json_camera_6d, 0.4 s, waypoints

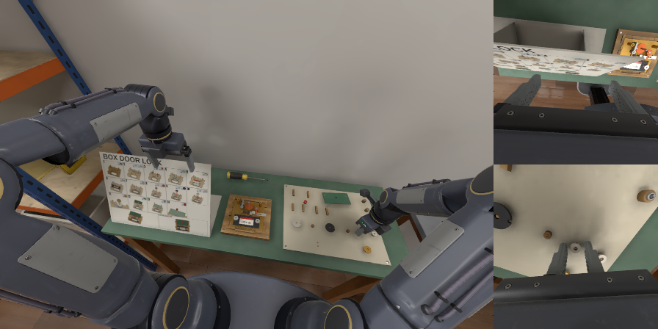R 449 259 713, 0 67 74, 93 -27 24, 27. L -234 4 587, 0 67 74, 99 11 -10, 110. Base. Camera 1590, 0 -67 -74
{"right": {"position": [0.449, 0.259, 0.713], "rotation": [-0.363, -0.692, 0.624, 0.932, -0.269, 0.243], "gripper": 0.027}, "left": {"position": [-0.234, 0.004, 0.587], "rotation": [0.144, -0.733, 0.665, 0.990, 0.106, -0.097], "gripper": 0.110}, "base": [0.000, 0.000, 0.000]}

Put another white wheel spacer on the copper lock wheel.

{"right": {"position": [0.448, 0.258, 0.713], "rotation": [-0.363, -0.693, 0.623, 0.932, -0.270, 0.243], "gripper": 0.009}, "left": {"position": [-0.233, 0.004, 0.587], "rotation": [0.144, -0.734, 0.664, 0.990, 0.106, -0.097], "gripper": 0.110}, "base": [0.000, 0.000, 0.000]}
